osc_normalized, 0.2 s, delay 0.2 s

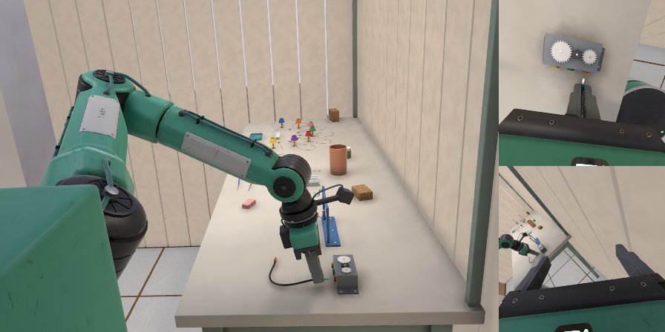R 525 -33 1087, 41 84 -36, 79 -52 -31, 110. L 339 582 828, 21 1 -98, 0 -100 -1, 5. Camera 308 -167 1315, -10 94 -32, 99 8 -8

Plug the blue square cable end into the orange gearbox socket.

[0.000, 0.000, 0.000, 0.000, 0.000, 0.000, -1.00, 0.018, 0.005, 0.000, 0.000, 0.000, 0.000, 1.00]
